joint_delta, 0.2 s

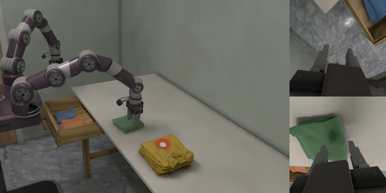R joints 14 67 -11 72 10 55 -25, 577 -282 836, -1 15 -99, 9 -98 -15, 54. L joints 42 30 13 103 0 34 -92, 355 451 875, -1 0 -100, -77 -63 1, 45. Torso joints 653. Base. Camera -76 -1563 1648, 45 79 -42, 88 -48 3

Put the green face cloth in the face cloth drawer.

R500507501494500497499500 B500500500
